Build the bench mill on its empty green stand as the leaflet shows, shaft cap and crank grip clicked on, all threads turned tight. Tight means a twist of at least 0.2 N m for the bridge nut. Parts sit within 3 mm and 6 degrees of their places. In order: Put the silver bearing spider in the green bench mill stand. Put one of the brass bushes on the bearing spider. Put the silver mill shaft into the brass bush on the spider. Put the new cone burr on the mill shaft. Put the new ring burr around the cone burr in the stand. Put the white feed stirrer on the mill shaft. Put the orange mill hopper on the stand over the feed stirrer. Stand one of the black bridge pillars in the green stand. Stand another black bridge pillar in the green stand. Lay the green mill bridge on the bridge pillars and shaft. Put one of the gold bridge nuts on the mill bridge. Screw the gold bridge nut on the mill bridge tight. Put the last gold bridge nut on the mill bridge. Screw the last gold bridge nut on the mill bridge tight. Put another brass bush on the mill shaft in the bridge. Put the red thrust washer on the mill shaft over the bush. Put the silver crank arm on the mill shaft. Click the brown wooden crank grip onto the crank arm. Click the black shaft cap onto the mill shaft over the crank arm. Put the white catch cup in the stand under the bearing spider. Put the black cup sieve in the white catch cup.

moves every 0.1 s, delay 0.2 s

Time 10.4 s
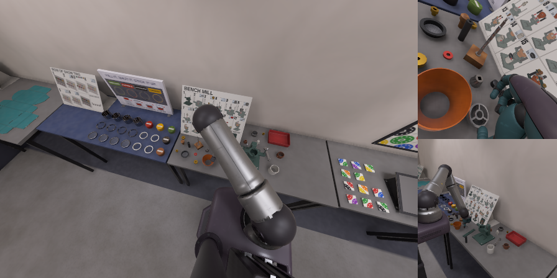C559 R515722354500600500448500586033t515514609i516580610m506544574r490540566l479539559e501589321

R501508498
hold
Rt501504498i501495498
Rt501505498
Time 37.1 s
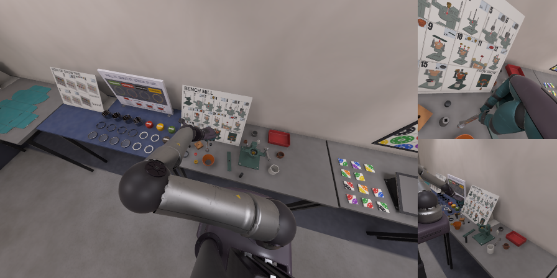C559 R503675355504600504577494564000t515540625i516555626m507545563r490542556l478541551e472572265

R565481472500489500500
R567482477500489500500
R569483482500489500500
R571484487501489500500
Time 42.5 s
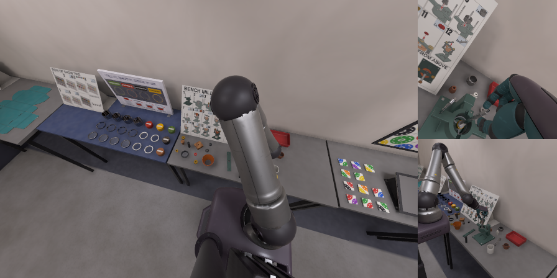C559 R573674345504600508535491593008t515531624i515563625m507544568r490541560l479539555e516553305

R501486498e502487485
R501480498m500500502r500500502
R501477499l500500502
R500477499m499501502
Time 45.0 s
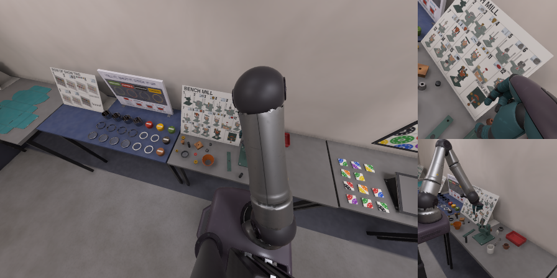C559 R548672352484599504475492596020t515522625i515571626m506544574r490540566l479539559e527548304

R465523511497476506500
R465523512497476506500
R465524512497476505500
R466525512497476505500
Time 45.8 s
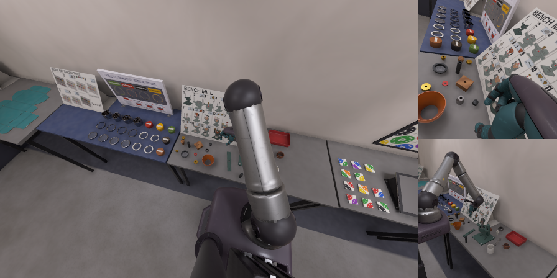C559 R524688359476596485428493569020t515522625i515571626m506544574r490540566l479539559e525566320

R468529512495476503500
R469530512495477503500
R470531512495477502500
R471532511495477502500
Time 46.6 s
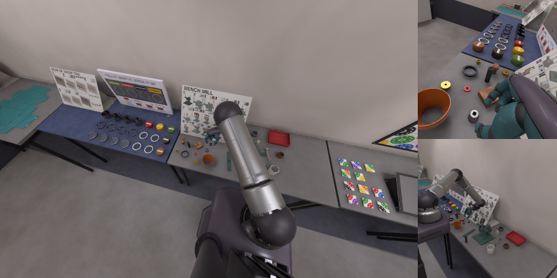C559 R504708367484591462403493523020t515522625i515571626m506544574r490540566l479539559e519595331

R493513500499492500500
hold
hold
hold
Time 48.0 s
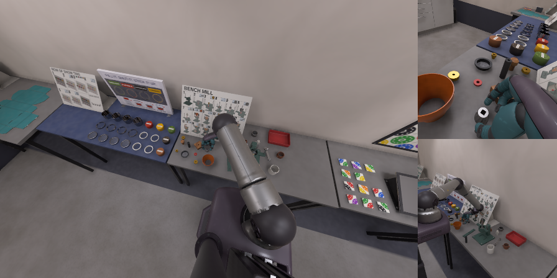C559 R499723364489590457401493510020t515522625i515571626m506544574r490540566l479539559e518613332

hold
Rt500506500i500494500
Rt500505500i501493500
Rt500505500i501493500
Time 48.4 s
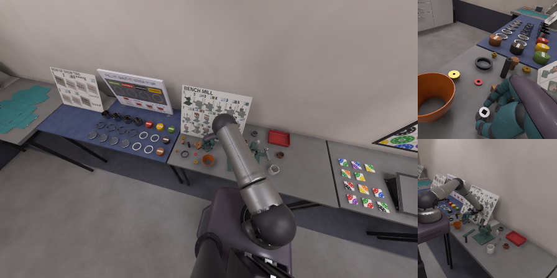C559 R499723364489590457401493511012t515527625i515565626m506544574r490540566l479539559e518613332

Rt500502499i500497499
Rt501506498i501493497m500500498r500500498l500500499
Rt501508498i501492497m500500497r500500497l501500497
Rt501509498i501492498r500500497
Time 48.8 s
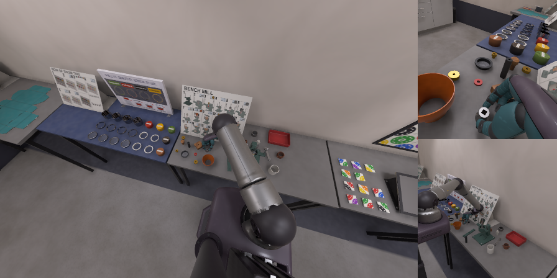C559 R499723364489590457401493511010t515528625i515563626m506544574r490540566l479539559e518613332

Rm500500497r500500497l501500497
Rm500500497r500500497
Rm500500497r500500497l500500498
hold
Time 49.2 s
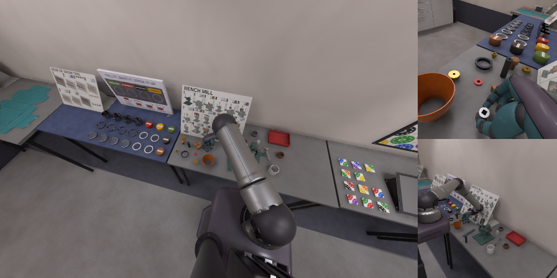C559 R499723364489590457401493511010t515529624i515562626m506544571r490540562l479539556e518613332

Rm500500497r500501498l500501498
hold
R501495499m500500497r499501498
R501486499
R506474498r500501499l500501499
R513463496
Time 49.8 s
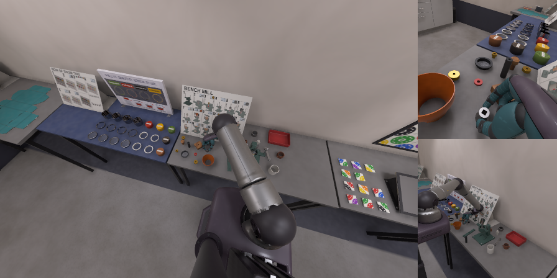C559 R499723364489590457401493511010t515529624i515562626m506544566r490541559l479540553e518612332

R522454493500499500500
R529448491
R535445490
R538445489
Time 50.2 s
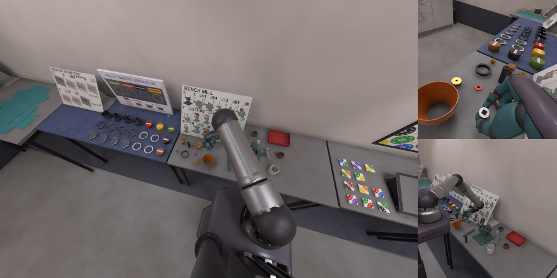C559 R502713363489590457401493511010t515529624i515562626m506544565r490542558l479541552e518603332

R541446488
R542447488
R544449487
R546450487
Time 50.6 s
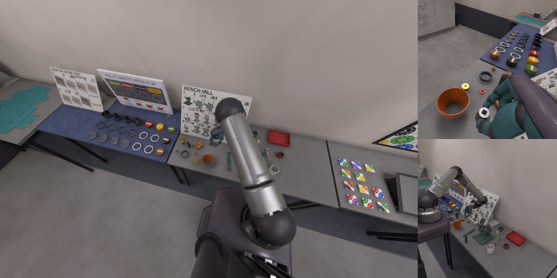C559 R516693359489590458401493510010t515529624i515562626m506544565r490542558l479541552e522585328

R548453486
R550455486499499500500
R553458486
R554461485
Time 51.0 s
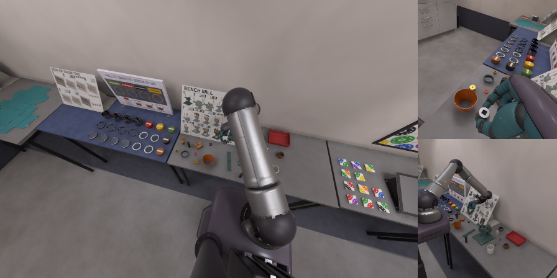C559 R531677356489590458401493510010t515529624i515562626m506544565r490542558l479541552e527574325

R557465484500499500500
R559470484
R561479484500498500500
R561489484499497500500
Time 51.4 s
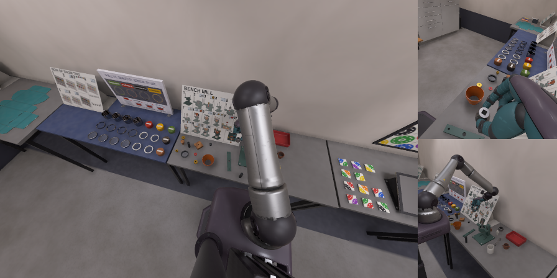C559 R546666352489590457401493509010t515529624i515562626m506544565r490542558l479541552e533569324

R554499486499496499500
R542508489499496499500
R527510492499496499500
R514508495
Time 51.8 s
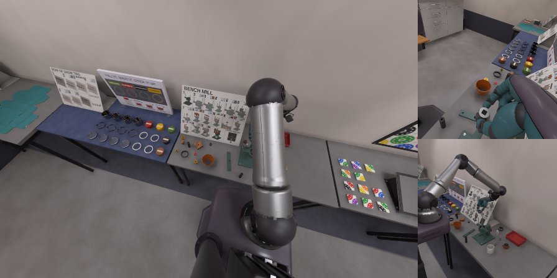C559 R565661347491590457400493507010t515529624i515562626m506544565r490542558l479541552e542569325

hold
hold
hold
hold
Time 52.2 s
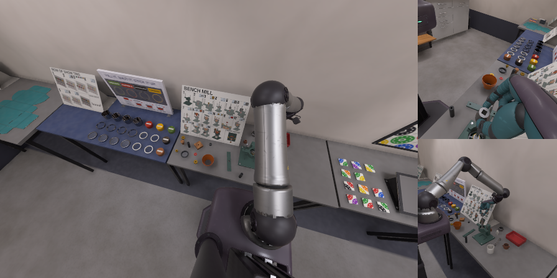C559 R572664345493589456400494503010t515529624i515562626m506544565r490542558l479541552e546572327

hold
R500499499
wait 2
R500501500
R500503500501499500500
R500504500
R500504499
R500505499
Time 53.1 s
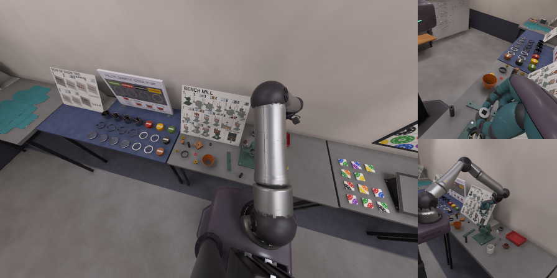C559 R572665346493589456400494503010t515529624i515562626m506544565r490542558l479541552e546572327

R500506498
R501508499
R501509499
R501510499
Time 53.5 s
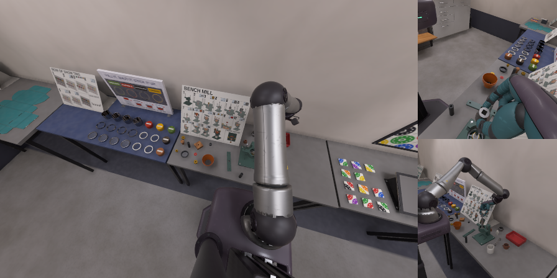C559 R572667346493590456400494502010t515529624i515562626m506544565r490542558l479541552e546573327

R500510499
R500510499
R500509499
hold
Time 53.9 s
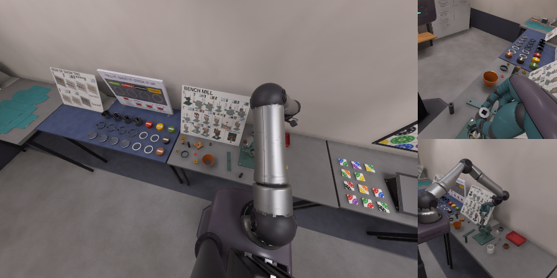C559 R572670346493590456400494502010t515529624i515562626m506544565r490542558l479541552e547575328

hold
R501500498
hold
hold
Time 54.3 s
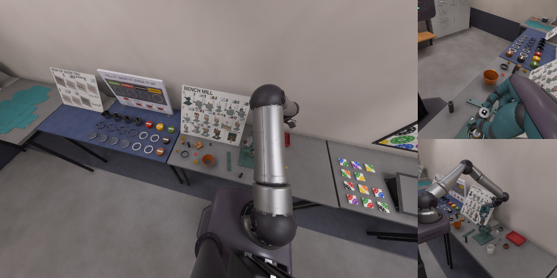C559 R572672346493590456400494502010t515529624i515562626m506544565r490542558l479541552e547577329

hold
R500509499
R500519499
R500530499
R501534499
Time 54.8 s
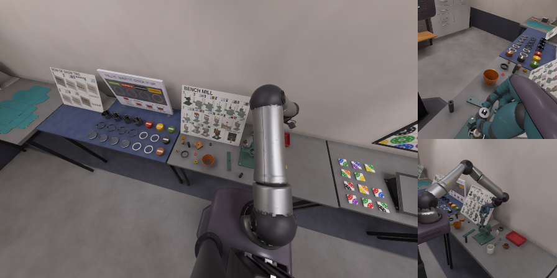C559 R572674346493590456400494502010t515529624i515562626m506544565r490542558l479541552e547577329

R501533498
R501529498
R500523498
R500516499
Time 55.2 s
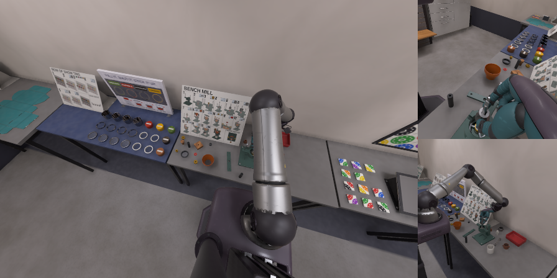C559 R572684346493590456400494502010t515529624i515562626m506544565r490542558l479541552e548584332

R500509499
hold
hold
hold
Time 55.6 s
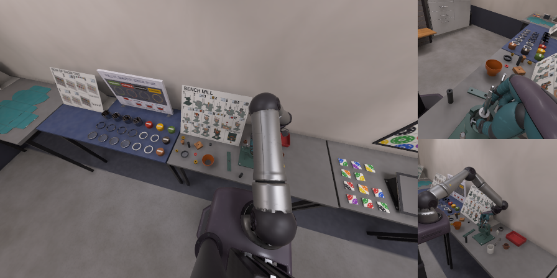C559 R572690345493590456400494502010t515529624i515562626m506544565r490542558l479541552e550588334

R501504499
R500508499
R500511499
R500510499
R501507499
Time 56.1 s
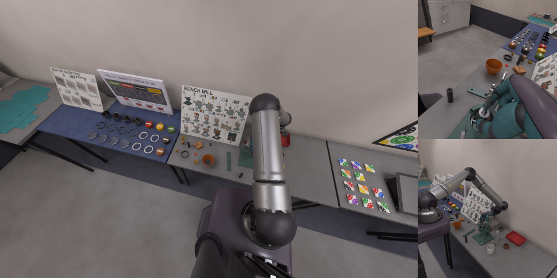C559 R572691345493590456400494502010t515529624i515562626m506544565r490542558l479541552e550589334

hold
hold
hold
R500500499t501506499i500494499
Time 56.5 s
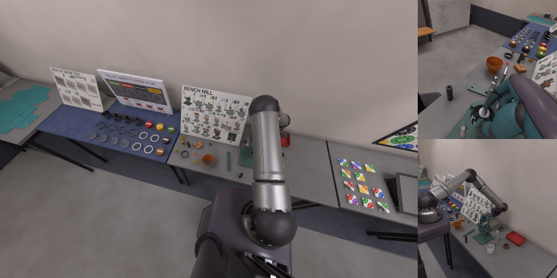C559 R572694346493590456400494502010t515529624i515562626m506544565r490542558l479541552e550591335

Rt500502500i500498500
Rt500499500i500501500
Rt500497500i500503500
Rt500495500i500505500
Ri500506499m500500502r500500502l500498502
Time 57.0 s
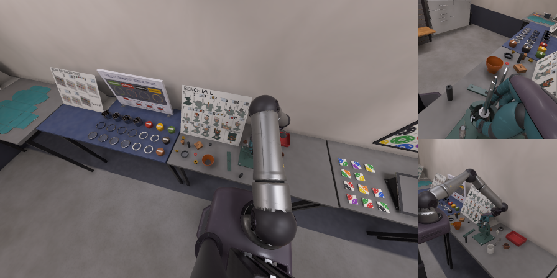C559 R572694346493590456400494502012t515527625i515564626m506544565r490542558l479541552e550591335

Rt500495500i500504500l501498503
Rt500495500i500504500m500500507r500499506l500499505
R501499499t499494500i499503500l500500504
R501493502t499494500i499503500m500501504r500499505l500500503
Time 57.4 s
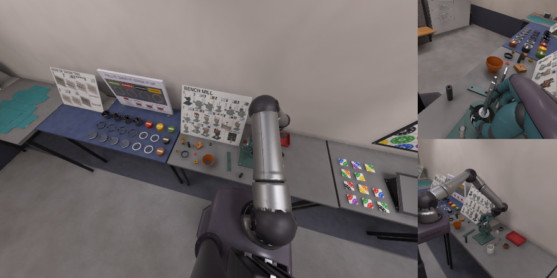C559 R572694346493590456400494502015t515526624i516567625m506544567r490541560l479539555e550592335

R502486505i499503500m500500502l500500502
R502480508i500501500m500500502
R502478509t500501500i500499500l500500501
R502483507t500504500
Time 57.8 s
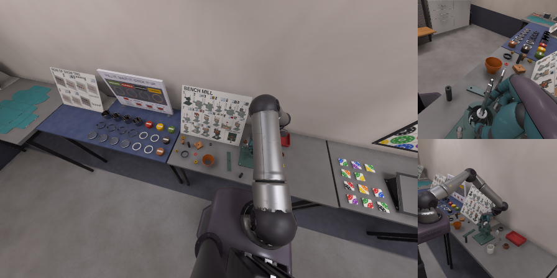C559 R572692347494590456400494502021t515521624i515570625m506544572r491540566l479539559e550591334

Rm500500501
Ri500499500
hold
hold
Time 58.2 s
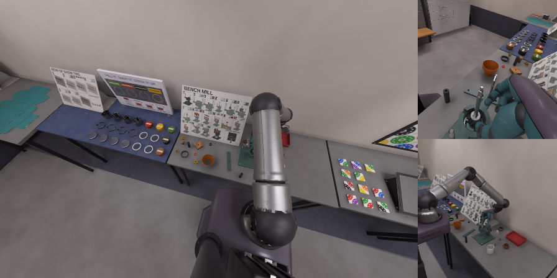C559 R572687349494590456400494502018t515524624i515570625m506544574r490540566l478539559e550588333

R501490503
R501481508t500493500i500507500
R502476510501502500500t500489500i500511500
R502478510501504500500i500510500
R505486511500509501500
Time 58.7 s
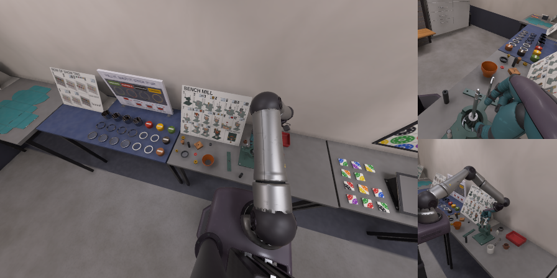C559 R573683351493590456400494502023t515521624i515573625m506544574r490540566l478539559e550587333

R509495515500514501500
R514506522500520501500
R518516529500523501500
R521524535500525500500
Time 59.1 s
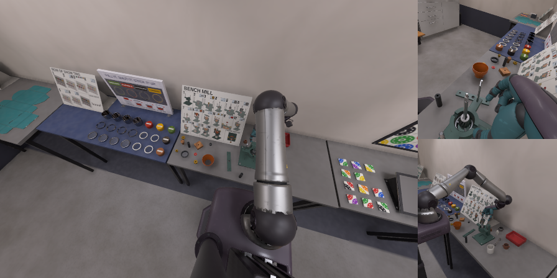C559 R575680357487590458402493516034t515513624i515581625m506544574r490540566l478539559e554585332

R523529540501526500500
R524531542501526500500
R524533543501526500500
R523533542501526500500
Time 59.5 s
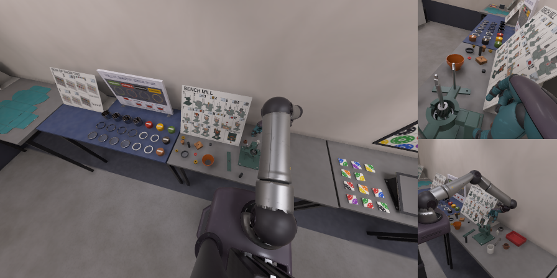C559 R581688369476590463410493543034t515513624i515581625m506544574r490540566l478539559e565595334

R522534542501526500500
R521533542502527500500
R520533541502526500500
R519533538502526500500
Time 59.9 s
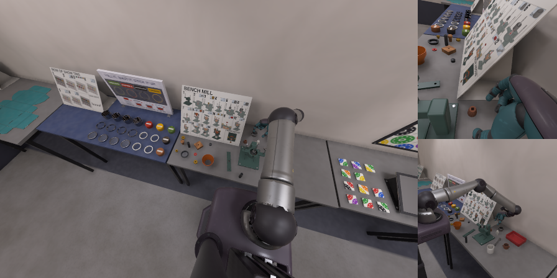C559 R587698382467590470424493564034t515513624i515581625m506544574r490540566l478539559e572605333

R516532535501525500500
R511527527501521500500
R506521518501516500500
R502513509501510500500
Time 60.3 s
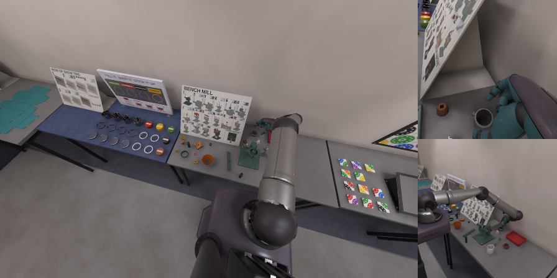C559 R593710396459590483447492585034t515513624i515581625m506544574r490540566l478539559e580619330

hold
hold
hold
hold
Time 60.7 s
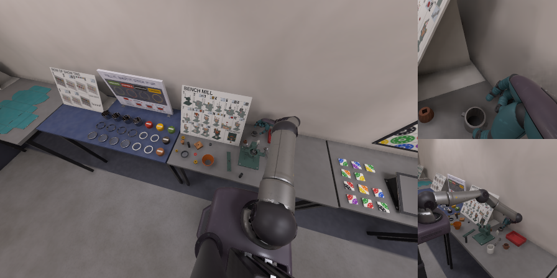C559 R594713399457590487455492589034t515513624i515581625m506544574r490540566l478539559e581621330

R496508498500500499500
R493516497
R490523496500501499500
R489522496
R492516496
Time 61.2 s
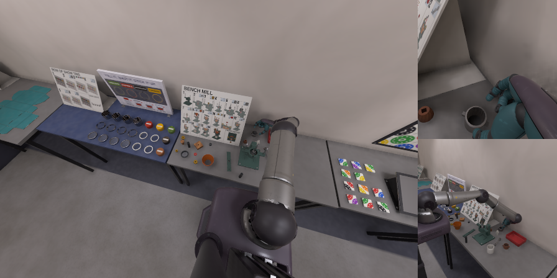C559 R593715399458590487455492589034t515513624i515581625m506544574r490540566l478539559e580622330

hold
hold
Rt500506500i500495500
hold
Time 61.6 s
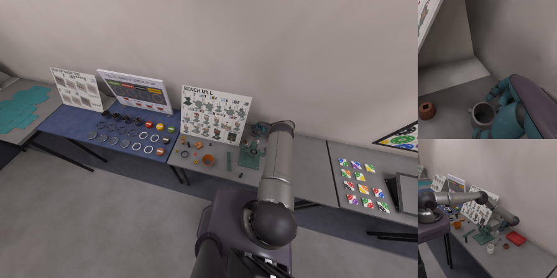C559 R590721398458590487456492589034t515513624i515581625m506544574r490540566l478539559e579625330

Ri500495500
Rt500504500i500495500
Rt500498500i500495500
Rt500499500i500499500
